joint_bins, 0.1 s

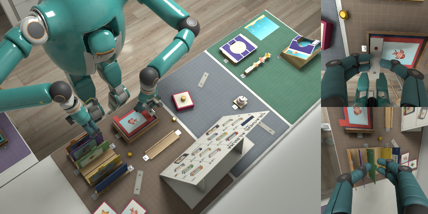R joints 55 83 -35 128 80 -77 58, 433 -261 988, 36 15 -92, 93 0 36, 12, tips 0 -15 146, 12 14 146, -12 13 146. L joints 87 32 -71 94 -99 89 -11, 434 4 889, -1 -1 -100, 0 -100 1, 18, tips 0 19 130, 12 -15 131, -12 -15 131. Torso joints 473. Base. Camera 916 -420 2016, -34 36 -87, 65 76 6

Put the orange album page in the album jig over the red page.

126 133 129 120 143 123 117 25 128 128 128 128 128 128 128 128 128 128 128 128 128 128 128 128 5 128 128 128 128 128 128 128 128 128 128 128 128 128
